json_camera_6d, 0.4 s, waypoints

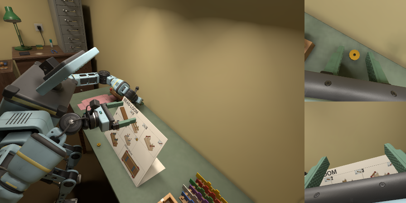R -109 43 619, 82 -17 55, 54 54 -65, 110. L -106 10 1314, 31 31 90, 82 39 -42, 44. Base. Camera 770, 11 -83 -55
{"right": {"position": [-0.109, 0.043, 0.619], "rotation": [0.185, -0.826, -0.533, 0.542, 0.538, -0.645], "gripper": 0.110}, "left": {"position": [-0.106, 0.010, 1.314], "rotation": [0.480, -0.866, 0.138, 0.821, 0.388, -0.418], "gripper": 0.044}, "base": [0.000, 0.000, 0.000]}

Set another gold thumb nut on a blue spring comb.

{"right": {"position": [-0.109, 0.043, 0.619], "rotation": [0.185, -0.825, -0.533, 0.542, 0.538, -0.645], "gripper": 0.110}, "left": {"position": [-0.103, 0.017, 1.326], "rotation": [0.480, -0.866, 0.138, 0.820, 0.388, -0.420], "gripper": 0.044}, "base": [0.000, 0.000, 0.000]}
